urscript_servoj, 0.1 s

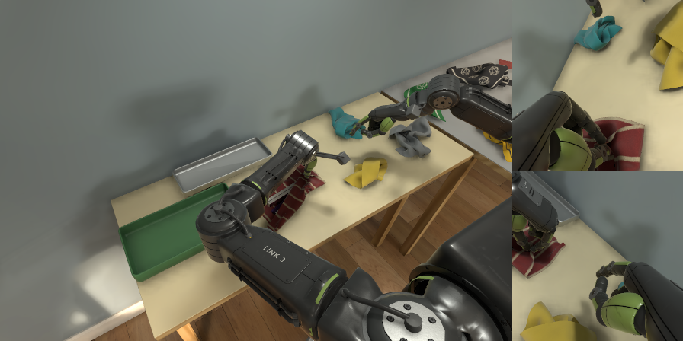R joints 37 56 -31 119 59 -76 32, 466 -228 910, -4 14 -99, 97 26 -1, 0, tips 33 78 95, 29 110 121, 5 40 64, -10 38 59, -22 37 55. L joints 72 19 -88 86 59 -51 25, 525 -46 821, 0 0 -100, -67 74 0, 0, tips 15 -39 123, 17 -53 124, 7 -45 63, -10 -43 56, -22 -42 51. Torso joints 380. Base. Camera 53 390 1515, 59 -32 -74, -50 -87 -2
servoj([0.6537, 0.9731, -0.5495, 2.0755, 1.0260, -1.3281, 0.5560]) # right
rq_move(255) # right
set_thumb([0.033, 0.078, 0.095]) # right
set_index([0.029, 0.110, 0.121]) # right
set_middle([0.005, 0.040, 0.064]) # right
set_ring([-0.010, 0.038, 0.059]) # right
set_little([-0.022, 0.037, 0.055]) # right
servoj([1.2631, 0.3291, -1.5302, 1.4948, 1.0233, -0.8894, 0.4347]) # left
rq_move(255) # left
set_thumb([0.015, -0.039, 0.123]) # left
set_index([0.017, -0.053, 0.124]) # left
set_middle([0.007, -0.045, 0.063]) # left
set_ring([-0.010, -0.043, 0.056]) # left
set_little([-0.022, -0.042, 0.051]) # left
set_torso([0.380])
set_base([0.000, 0.000, 0.0000])

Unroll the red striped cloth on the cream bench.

set_ring([-0.010, 0.037, 0.059]) # right
servoj([1.2767, 0.3323, -1.5223, 1.5158, 1.0379, -0.9161, 0.4433]) # left
set_thumb([0.016, -0.048, 0.120]) # left
set_index([0.018, -0.045, 0.121]) # left
set_ring([-0.011, -0.043, 0.056]) # left
set_base([0.000, 0.000, 0.0001])
